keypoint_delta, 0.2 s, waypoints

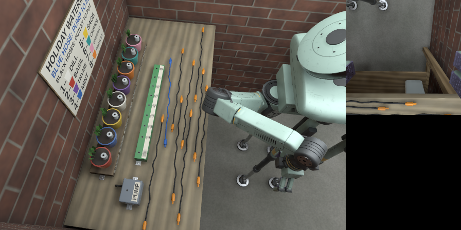R 398 920 222, 0 100 0, -13 0 -99, 120. Base. Camera 1131, 0 89 45, 100 0 0

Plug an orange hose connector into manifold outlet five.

R500518500500500500500500500 B500500500
